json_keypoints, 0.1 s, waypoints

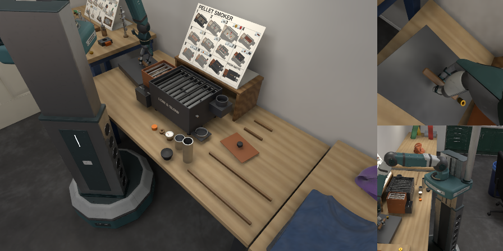R 475 -197 825, -38 48 -79, 49 -62 -61, 5, tips 15 41 124, 21 64 125, 4 59 126. Base. Camera -914 -563 1658, 71 3 -70, 5 -100 1
{"arm": {"points": [520.4, -254.1, 919.8, 468.7, -188.9, 832.5, 481.1, -204.8, 817.0], "thumb": [15.4, 41.0, 124.2], "index": [20.9, 64.3, 125.0], "middle": [4.2, 58.7, 125.6]}, "base": [0.0, 0.0, 0.000]}

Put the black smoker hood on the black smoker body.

{"arm": {"points": [520.4, -254.5, 921.3, 470.5, -192.1, 831.1, 480.5, -204.7, 819.2], "thumb": [18.4, 64.0, 113.2], "index": [19.9, 49.3, 120.0], "middle": [4.2, 48.7, 120.6]}, "base": [0.7, 0.0, 0.000]}
